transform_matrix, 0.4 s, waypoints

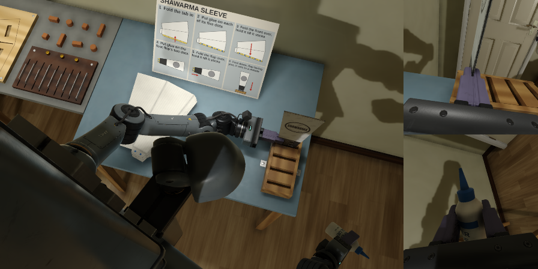R 410 -406 915, 78 -32 -54, -61 -14 -78, 39. L 587 -70 865, 34 -94 -2, -94 -34 -1, 2. Base. Camera 76 -113 2091, 28 21 -94, 58 -81 0
right matrix: -0.176 -0.605 0.776 0.410 -0.935 -0.143 -0.323 -0.406 0.307 -0.783 -0.541 0.915; gripper: 0.039
left matrix: -0.003 -0.939 0.344 0.587 -0.019 -0.344 -0.939 -0.070 1.000 -0.009 -0.017 0.865; gripper: 0.002
base: 0.000 0.000 0.000

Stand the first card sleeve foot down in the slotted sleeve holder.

right matrix: -0.176 -0.605 0.777 0.410 -0.936 -0.143 -0.323 -0.406 0.306 -0.784 -0.541 0.915; gripper: 0.001
left matrix: -0.003 -0.938 0.346 0.587 -0.019 -0.346 -0.938 -0.071 1.000 -0.009 -0.017 0.853; gripper: 0.000
